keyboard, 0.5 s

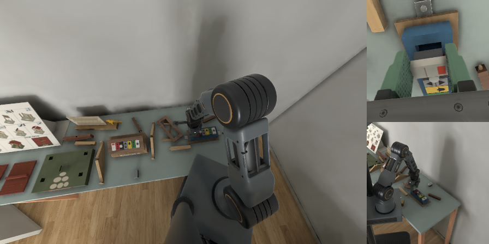R 54 688 320, 0 100 -1, -15 1 99, 43. Base. Head 24 61. Camera 775, 0 87 49, 100 0 0

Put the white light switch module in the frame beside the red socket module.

> a1 f19 x10
